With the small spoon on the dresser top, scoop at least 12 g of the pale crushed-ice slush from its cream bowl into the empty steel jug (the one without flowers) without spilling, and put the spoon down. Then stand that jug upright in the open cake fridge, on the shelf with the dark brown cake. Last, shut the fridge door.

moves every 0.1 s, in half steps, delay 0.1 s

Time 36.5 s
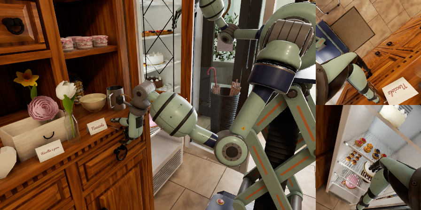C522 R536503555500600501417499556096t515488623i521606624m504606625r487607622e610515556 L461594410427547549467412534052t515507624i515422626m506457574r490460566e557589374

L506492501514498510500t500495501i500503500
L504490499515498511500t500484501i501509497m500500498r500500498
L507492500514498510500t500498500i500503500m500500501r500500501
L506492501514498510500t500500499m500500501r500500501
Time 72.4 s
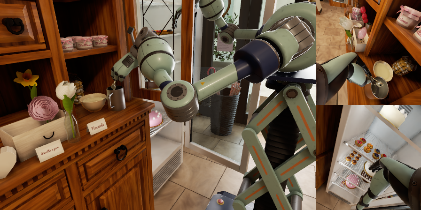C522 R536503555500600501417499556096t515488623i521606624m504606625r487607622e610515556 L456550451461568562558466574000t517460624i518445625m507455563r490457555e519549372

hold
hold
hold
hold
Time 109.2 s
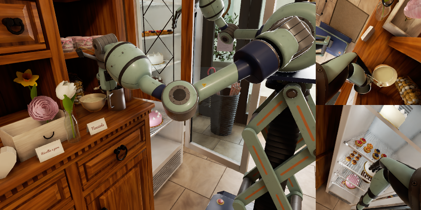C522 R536503555500600501417499556096t515488623i521606624m504606625r487607622e610515557 L439556443453542578469410530000t516460624i517445625m507455562r490457555e519548371

L480524497473492483500
L486540505477496485500
L491544511483498490500
L493542515488498494500
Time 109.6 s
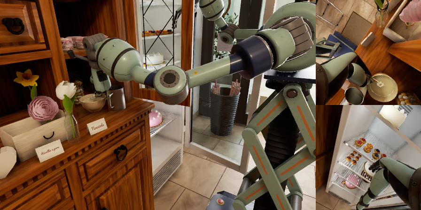C522 R536503555500600501417499556096t515488623i521606624m504606625r487607622e610515557 L434563443457561567456421544000t516460624i517445625m507455562r490457555e514540382

L496536515
L498524511
L502512503504500502500
L506504498510500507500
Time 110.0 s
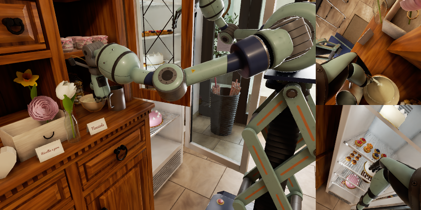C522 R536503555500600501417499556096t515488623i521606624m504606625r487607622e610515557 L432570446458564564455424546000t516460624i517445625m507455562r490457555e513540389

L508500494520500515500
L509498491527500520500e516532464
L509498491531500522500
L510498493531500522500
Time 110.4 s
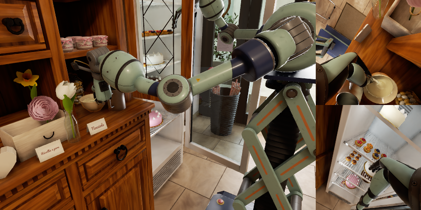C522 R536503555500600501417499556096t515488623i521606624m504606625r487607622e610515557 L433570446451548573465413534000t516460624i517445625m507455562r490457555e516546380

L510494493530500521500
L509488489530500521500
L511484487527500517500
L511482487521500512500
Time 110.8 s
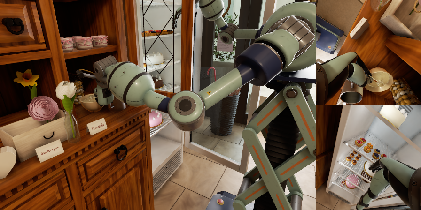C522 R536503555500600500417499556096t515488623i521606624m504606625r487607622e610515557 L434568444446523581479403514000t516460624i517445625m507455562r490457555e523555369

L507484493510502507500
L505488497
L503488498501500502500
L505490497
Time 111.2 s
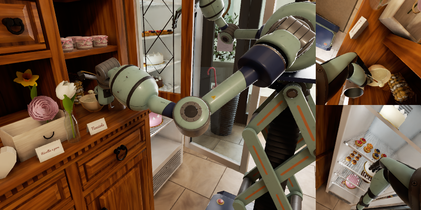C522 R536503555500600501417499556096t515488623i521606624m504606625r487607622e610515557 L435564443445515582484402507000t516460624i517445625m507455562r490457555e526557365

L507490495504500502500
L509492496507500503500
L515494497512500506500
L519496499515500511500
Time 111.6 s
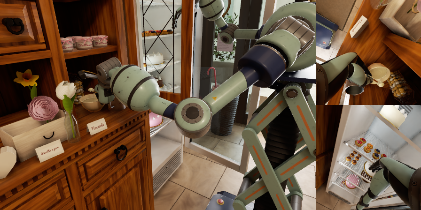C522 R536503555500600501417499556096t515488623i521606624m504606625r487607622e610515557 L436563443445511583486401503000t516460624i517445625m507455562r490457555e527558364

L517500500514500510500
L513500501513500508500
L509498499
hold
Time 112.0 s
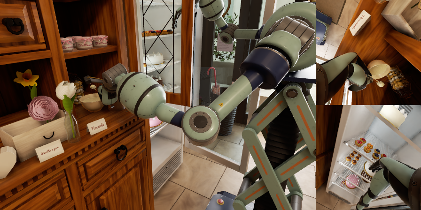C522 R536503555500600501417499556096t515488623i521606624m504606625r487607622e610515557 L439562443445499583492401494000t516460624i517445625m507455562r490457555e531563361

hold
hold
hold
hold
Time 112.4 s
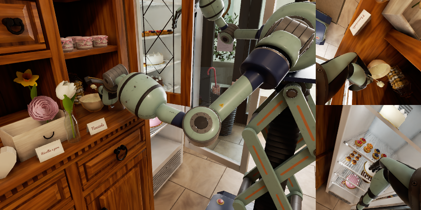C522 R536503555500600501417499556096t515488623i521606624m504606625r487607622e610515557 L439562443445499583492401493000t516460624i517445625m507455562r490457555e532563361

L509498499
L517496500
L531496502500504500500
L543498501500508500500
